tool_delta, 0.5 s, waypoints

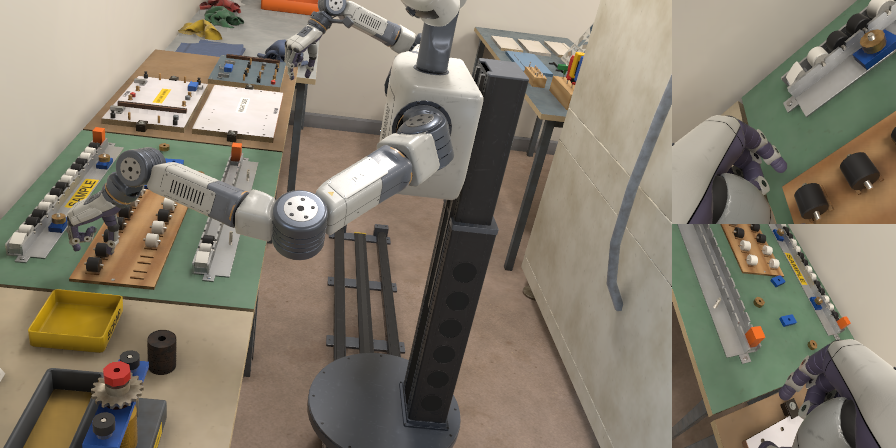R -36 588 1952, 0 100 0, -77 0 -63, 25, tips 15 19 124, 15 75 125, 6 43 74, -10 40 66, -21 39 59. L -400 754 1174, 0 100 0, 100 0 -1, 32, tips 15 -14 124, 15 -79 125, 6 -44 74, -10 -40 66, -22 -39 60. Base. Camera 813, 6 48 88, 99 -12 0

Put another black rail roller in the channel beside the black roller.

R500500500t500501501m500500500r500500500l500500500 L500500515500500500499t500497500i500502500m500500500r500500499l500500500
